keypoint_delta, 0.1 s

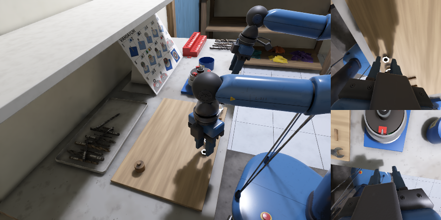R 261 451 807, -26 97 1, 4 0 100, 36. L 78 502 426, 0 100 0, -63 0 78, 30. Base. Camera 544, -6 62 78, 100 9 0

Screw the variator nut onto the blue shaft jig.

R500500500 L499512499 B500500500
